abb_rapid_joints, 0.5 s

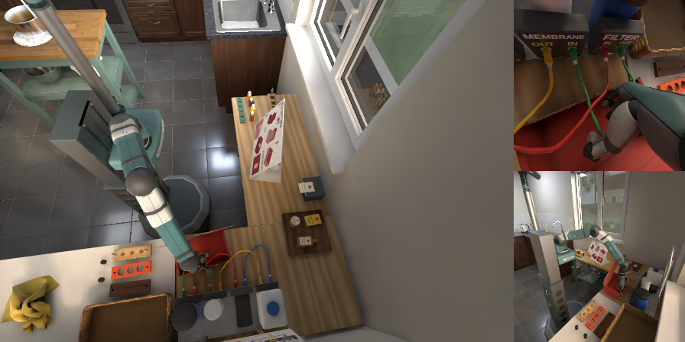R joints 64 67 75 43 75, 342 -485 833, 42 46 -78, -63 -48 -62, 34, tips 15 13 110, 15 81 111, 6 44 74. Torso joints 746. Base. Camera 512 -613 2037, 8 44 -89, 100 -6 6
MoveAbsJ [63.5,67.4,75.0,42.6,75.5], vmax, fine, tool0;
g_MoveTo 34.3;
Set_thumb [15.2,13.1,109.6];
Set_index [15.0,81.2,110.6];
Set_middle [5.9,43.8,74.0];
Set_torso [746.4];
Set_base [0.0,0.0,0.0];

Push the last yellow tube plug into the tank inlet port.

MoveAbsJ [63.1,67.3,74.7,43.0,75.2], vmax, fine, tool0;
g_MoveTo 34.4;
Set_thumb [15.8,12.3,109.2];
Set_index [15.4,80.6,109.9];
Set_middle [5.9,43.8,74.1];
